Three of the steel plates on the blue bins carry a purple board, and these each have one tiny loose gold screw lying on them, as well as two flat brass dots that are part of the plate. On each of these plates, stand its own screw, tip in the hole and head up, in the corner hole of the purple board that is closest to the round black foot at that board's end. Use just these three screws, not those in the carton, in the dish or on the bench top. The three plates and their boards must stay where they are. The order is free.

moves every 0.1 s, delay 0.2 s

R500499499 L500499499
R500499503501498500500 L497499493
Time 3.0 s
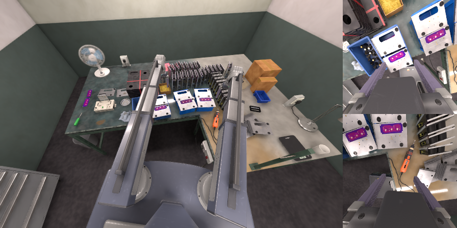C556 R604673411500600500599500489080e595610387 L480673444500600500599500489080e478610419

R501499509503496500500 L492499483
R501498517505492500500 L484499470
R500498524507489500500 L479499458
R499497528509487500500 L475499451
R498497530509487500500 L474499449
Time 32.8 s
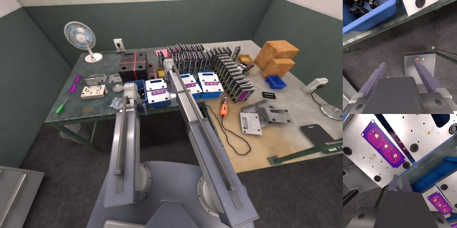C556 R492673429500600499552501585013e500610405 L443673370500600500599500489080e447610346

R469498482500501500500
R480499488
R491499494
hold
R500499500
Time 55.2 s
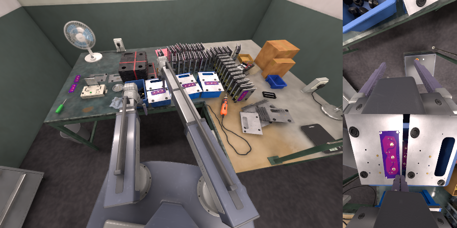C556 R484673440500600500484500599001e492610415 L443673370500600500599500489080e447610346

R498499491
R496499482
R493498470
R491498463
R490499461
R491499466
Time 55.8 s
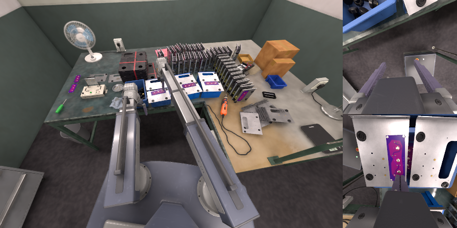C556 R482673434500600500484499599001e491610410 L443673370500600500599500489080e447610346

R494499475
R496499483
hold
R500499497
hold
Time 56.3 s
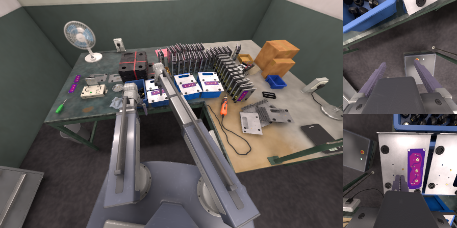C556 R478673419500600501484499599001e488610395 L443673370500600500599500489080e447610346

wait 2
R500500500 L500500500
R500501500 L500501500
R500502500 L501502500
R501503499 L501503499
R501504499 L501504499
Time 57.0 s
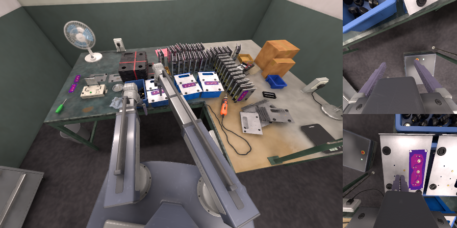C556 R478673419500600500484500599001e488610395 L443673370500600500599500489080e447610346

R501504499 L500504499
R500503500 L500503500
R500502500 L500502500
R501501500 L501501500
R501501499
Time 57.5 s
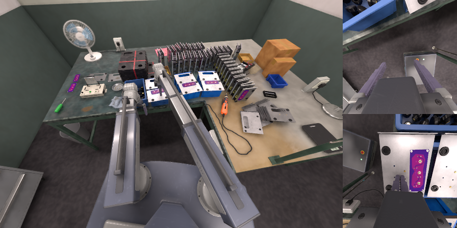C556 R478673418500600500484500599001e488610395 L443673370500600500599500489080e447610346

L501500499
hold
R500500500
R500499500
hold
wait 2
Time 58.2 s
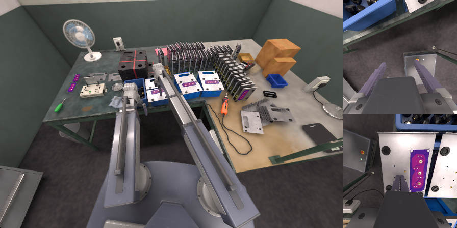C556 R478672419500600501484499599001e488610395 L443672370500600500599500489080e447610346

hold
R500499500500500500500
hold
hold
hold
R500499500500500501512
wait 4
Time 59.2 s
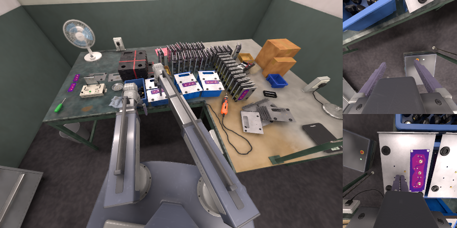C556 R478672419500600501484499599001e488610395 L443672370500600500599500489080e447610346

hold
hold
R501499500
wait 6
R503499500500498500500
R505499500499495501500
R508499500499493502500
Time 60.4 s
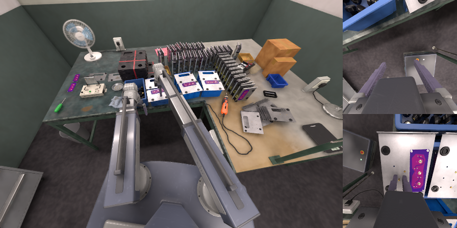C556 R478673419500600501484499599013e488610395 L443673370500600500599500489080e447610345

R508499500499492503500
R507499500499494502500
R505499500500495501500
hold
R501499500500499501500
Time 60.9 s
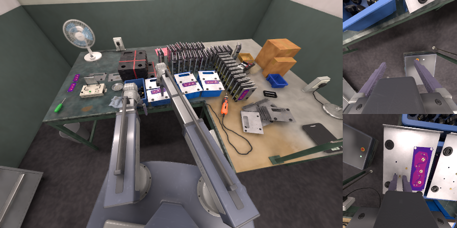C556 R481673419497600499474500597013e492610396 L443673370500600500599500489080e447610346

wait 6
R501499499
hold
hold
hold
hold
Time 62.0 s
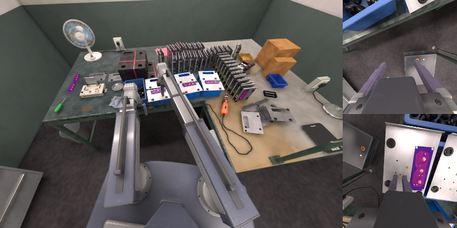C556 R482673419496600499472500596013e493610396 L443673370500600500599500489080e447610345

hold
hold
L501500500
hold
hold
hold
R500500500500500500486
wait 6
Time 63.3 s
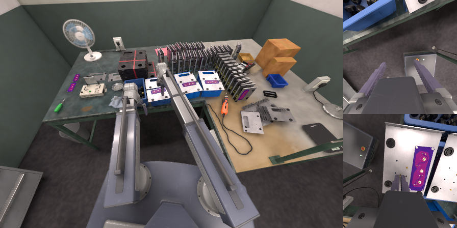C556 R482673419496600499472500596005e493610396 L443673370500600500599500489080e447610346

hold
R501497499 L500497499
R501492499e500493500 L500492499e500493500
R501489500e500490500 L500489500e500490500
R501490500e499491500 L500490500e500491500
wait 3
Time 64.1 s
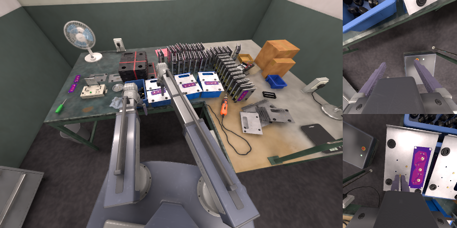C556 R482672419496600499472500596005e493610396 L443673370500600500599500489080e447610346

R508499495502496495500 L498499499
R516499491504491490500 L496499498
R525497487506486484500 L492499497
R530493488509482480500 L489499497
R529489492511480478500 L488499497
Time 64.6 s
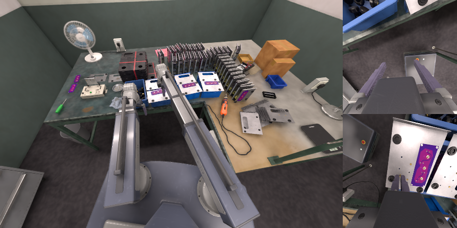C556 R486672417504600502465500594005e492610393 L442673370500600500599500489080e447610345

R526484497513479478500 L488499497
R519480502514480479500 L488499496
R514476506516480480500 L487499496
R506472509517479482500 L488499497
R500468510518479483500 L488499497
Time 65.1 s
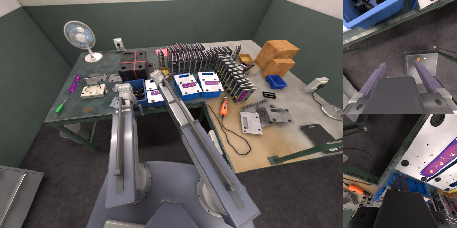C556 R498666415534590528436500577005e488610376 L436673368500600500599500489080e442610344

R492464510520479484500 L488499497
R485461509521480486500 L488499497
R477458508522480488500 L488499497
R471456505522480489500 L488499497
R469458502521481491500 L489499497
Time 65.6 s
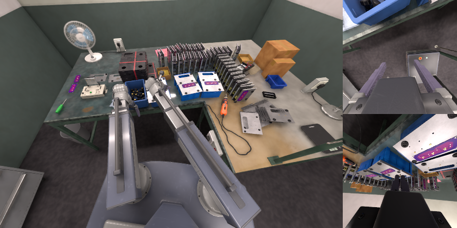C556 R495650420538564567413500550005e484610358 L430673367500600500599500489080e437610343

R470462499518484493500 L491499497
R476471498513488496500 L494499498
R484481498509493498500 L496499499
R493490498505496499500
R498495499
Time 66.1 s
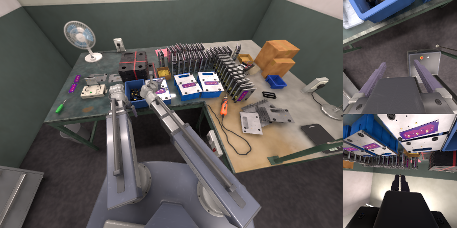C556 R481633420524537590403500525005e481610344 L425673366500600500599500489080e433610342

hold
hold
R501500500
L500499499
hold
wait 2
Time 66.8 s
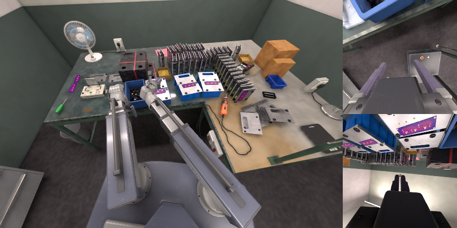C556 R480631420522534591403500523005e481610342 L425673366500600500599500489080e433610342

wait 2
R501501500 L501500500
R501505500e500506500 L501505500e500506500
R501512500e500512500 L501511500e500512500
R501519500e500519500 L501519500e500519500
R501525500e500523501 L500525500e500523500
R501530500e500525502 L500530500e500525500
R501531500e500525502 L500531500e500525500
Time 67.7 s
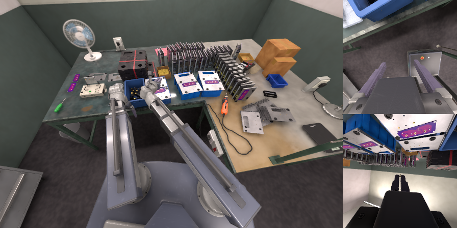C556 R480631420522534591403500523005e481610342 L425673366500600500599500489080e433610342

R501529500e500525501 L501530500e500525500
R501528500e500524501 L501530500e500524500
R500526500502500500500e500524500 L501529500e500524500
R500527500e500524500 L501530500e500524500
R500527499e500524500 L501531500e500524500
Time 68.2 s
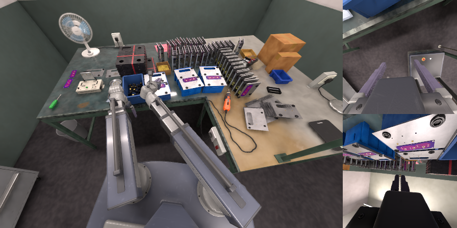C556 R480632420522536591403500523005e481610342 L425673366500600500599500489080e433610342

R501527499e500524500 L500531500e500524500
R501526500e500524500 L500530500e500524500
R501526500e500525500 L500530500e500525500
R501526500e500524500 L501530500e500524500
R501524500e500524500 L501528500e500524500
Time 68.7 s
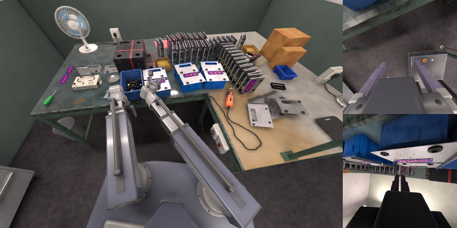C556 R480633420522536591403500523005e481610342 L425673366500600500599500489080e433610342

R500519500e499524499 L501523500e500524500
R500512500e499516499 L500515500e500516500
L500506499
hold
R501499499
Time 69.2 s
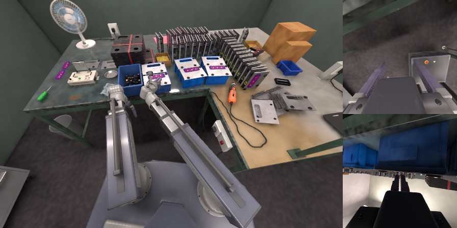C556 R480631420522534591403500523005e481610342 L425673366500600500599500489080e433610342

hold
L501499500
hold
R501500500
R501501500 L501500500
R501502500 L500502500
R501502500 L500502500
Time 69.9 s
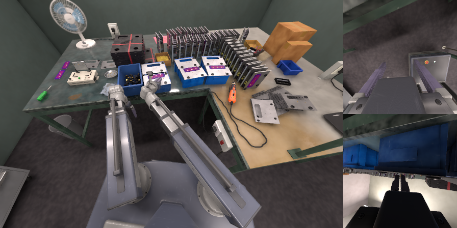C556 R480632420522534591403500523005e481610342 L425673366500600500599500489080e433610342

R500501500 L500502500
L501500500
R501499500 L501499500
hold
L500498500
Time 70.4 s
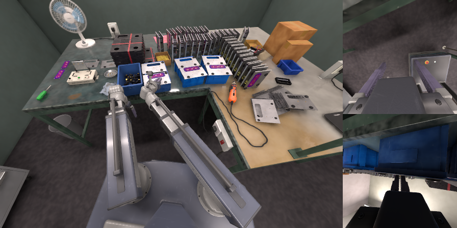C556 R480631420522534591403500523005e481610342 L425673366500600500599500489080e433610342

hold
hold
R500499500500500500510
R500499500500500500508
hold
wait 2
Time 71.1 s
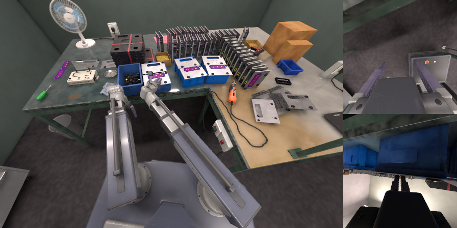C556 R480631420522534591403500523010e481610342 L424673366500600500599500489080e433610342

hold
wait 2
R501498499 L501497500
R501494499e500494500 L501493500e500494500
R501487500e500488500 L501487500e500488500
R501480500e500482500 L500480499e500482500
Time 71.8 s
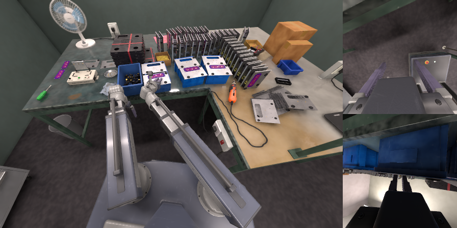C556 R480631420522534591403500523013e481610342 L424673366500600500599500489080e433610342

R501474500e500477500 L500474499e500477500
R501469500e500475499 L500469500e500475500
R500468500e500475499 L501467500e500475500
R500470500e500476499 L501467500e500476500
R501472500e500476499 L501468500e500476500
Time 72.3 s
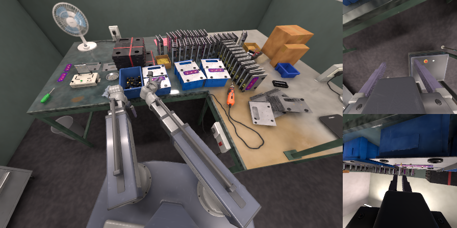C556 R480631420522533592403500523013e481610342 L424673366500600500599500489080e433610342

R501471500e500476500 L500467500e500476500
R501472500e500476500 L500468500e500476500
R501472499e500476499 L500467500e500476500
R501473499e500476500 L501468500e500476500
R501473500e500476500 L501468500e500476500
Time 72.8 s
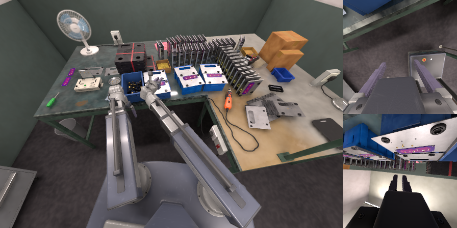C556 R480630420522533592403500523013e481610342 L424673366500600500599500489080e433610342

R500472500e500476500 L501468500e500476500
R501472500e500476500 L501469500e500476500
R501473500e500476500 L501469500e500476500
R501475500e500475501 L501471500e500475500
R500480500e500477501 L500476500e500477500
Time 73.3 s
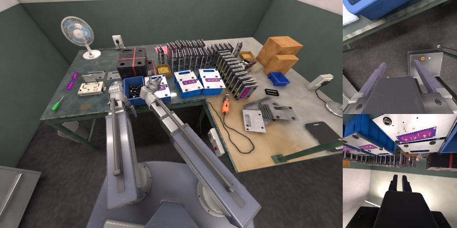C556 R480630420522533592403500523013e481610342 L425673366500600500599500489080e433610342

R500487500e500485501 L500484499e500485500
R501494500 L500493499
hold
hold
hold
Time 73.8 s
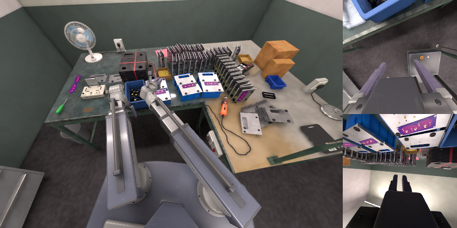C556 R480632420522534591403500523013e481610342 L424673366500600500599500489080e433610342

R512506499496505501500
R524515499492512503500
R537525496488520505500
R543531492485525507500
R544534487483528509500
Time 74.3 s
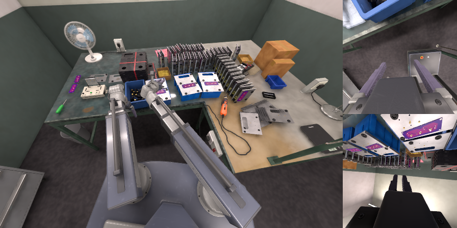C556 R485635420530540587406500533013e481610344 L424673366500600500599500489080e433610342

R538534483484529511500
R530532480485529512500
R522531478486529513500
R513529478487529515500
R505527480489529516500
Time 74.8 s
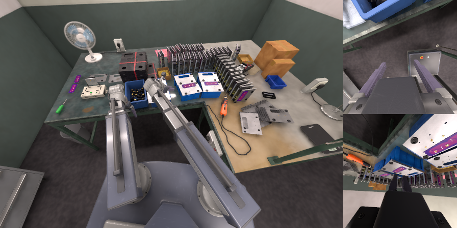C556 R503651412554566552431499572013e483610356 L424673366500600500599500489080e433610342

R497524483491529517500
R490522485492529518500
R483520490494529518500
R478518495496528519500 L501499500
R473516503498528519500
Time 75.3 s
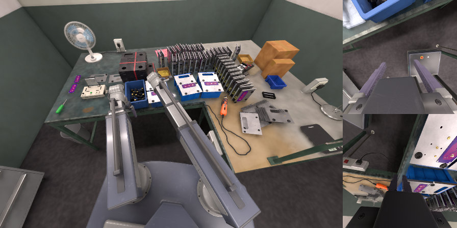C556 R503664403548586514473499596013e484610371 L424673366500600500599500489080e433610342

R470513509500528519500
R468511518502529519500
R467508524503528519500
R469505528505526517500
R474503529505523515500
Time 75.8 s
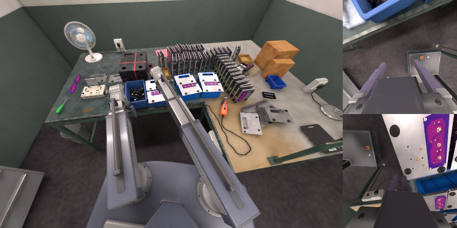C556 R489671407520598496521499598013e486610385 L425673366500600500599500489080e433610342

R481501524505517511500
R489500518503511507500
R495499509502506503500
hold
hold
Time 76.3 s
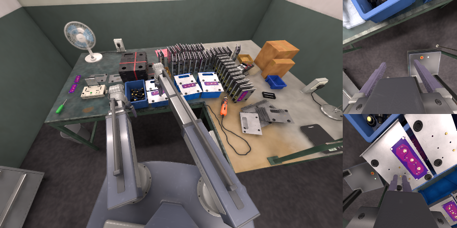C556 R479673419501600499550500587013e488610395 L424673366500600500599500489080e433610342

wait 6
R501499500
hold
hold
R501501500 L501501500
R500506500e501507500 L501506500e500507500
R500510500e500511499 L500510500e500511500
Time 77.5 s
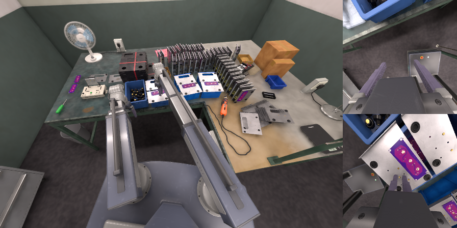C556 R479673419500600500551500586013e488610396 L424673366500600500599500489080e433610342

R500510499e500511499 L500510499e500511500
hold
hold
R501498500 L501498500
hold
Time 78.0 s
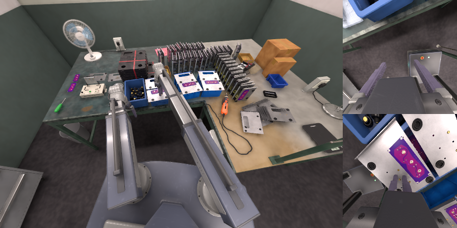C556 R478673419500600500551500586013e488610396 L424673366500600500599500489080e433610342

hold
hold
hold
hold
R501499499500500500487
hold
hold
R500499500
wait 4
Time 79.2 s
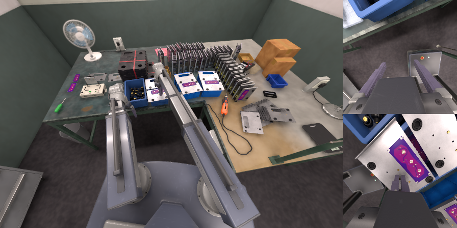C556 R479673419500600500551500586005e488610396 L425673366500600500599500489080e433610342

hold
hold
R501497500 L500497500
R501492500e501494499 L500492500e500494500
R501488500e501489499 L501488499e500489500
R501489499e501490499 L501489499e500490500
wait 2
R500500500
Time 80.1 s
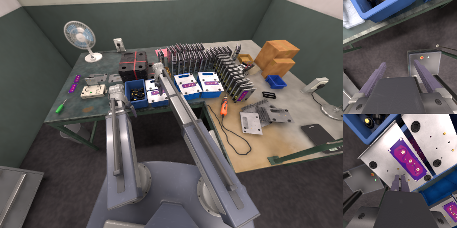C556 R479673419500600500551500586005e488610396 L425673366500600500599500489080e433610342

hold
hold
R503499508
R506499517
R509499529
R511499535
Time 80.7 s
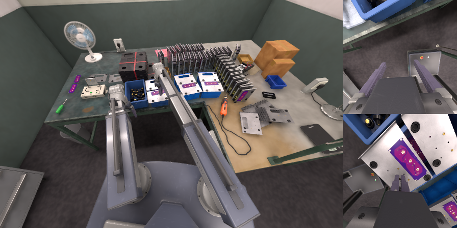C556 R479673420500600500551500586005e488610397 L424673366500600500599500489080e433610342

R511499537
R510499532
R507499524
R505499515
R503499507501500500500
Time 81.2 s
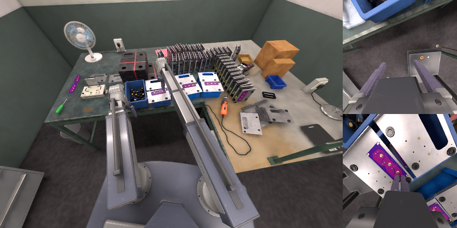C556 R483673436500600499551500586005e491610412 L424673366500600500599500489080e433610342

R502499502
hold
hold
hold
hold
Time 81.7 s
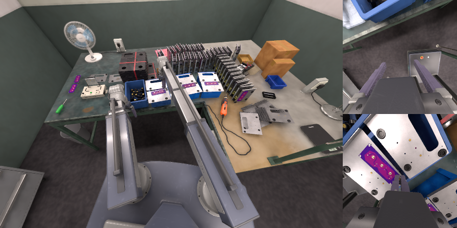C556 R484673440500600500551500586005e492610416 L424673366500600500599500489080e433610342

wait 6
R500500499 L501500500
R500501499 L501501500
R501502500 L500502499
R501503500 L500503499
R501504500 L500504499
R500504499 L501504500
R500503499 L501503500
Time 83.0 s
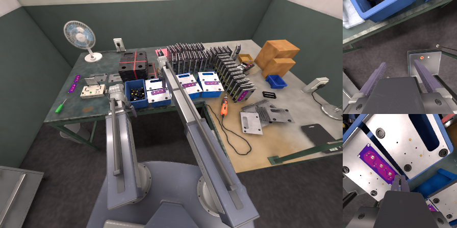C556 R484673440500600500551500586005e492610416 L424673366500600500599500489080e433610342

R501502499 L501502500
R501501500
R501500500 L501500499
hold
hold
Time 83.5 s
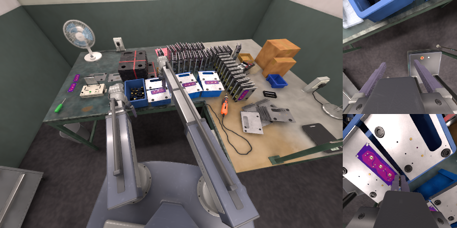C556 R484673440500600500551500586005e492610416 L424673366500600500599500489080e433610342

L500499500
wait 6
R501499499
hold
hold
R501499500
hold
hold
hold
hold
R501500499 L501500499
hold
hold
hold
hold
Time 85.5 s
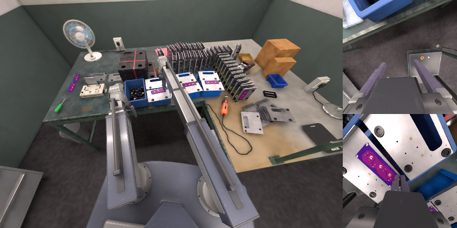C556 R485673440500600500551500586005e492610416 L425673366500600500599500489080e433610342

hold
hold
hold
hold
hold
hold
R500499500
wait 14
R500498500 L500498500
hold
hold
hold
hold
hold
hold
hold
hold
R501500499 L501500499
hold
hold
